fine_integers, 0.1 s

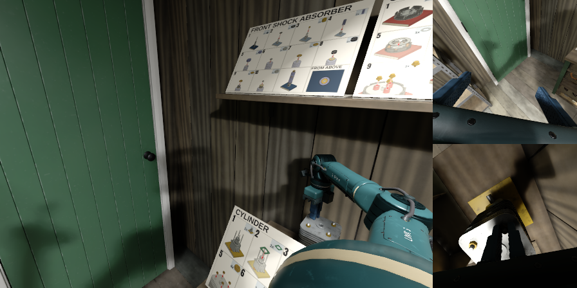R 203 -777 229, 0 0 -100, -34 -94 0, 12. L 418 265 499, 68 -51 -53, -73 -55 -41, 110. Base. Head -50 17. Camera 89 -71 693, 62 -73 -29, -76 -64 0
20296,-77696,22877,-30929,5384,-22,1203,41820,26500,49859,22593,-14598,14963,11000,0,0,0,-8710,2954

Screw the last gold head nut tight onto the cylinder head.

20315,-77719,22894,-29042,12104,59,4,41801,26521,49872,22595,-14597,14959,11000,5,-5,2,-8715,2958
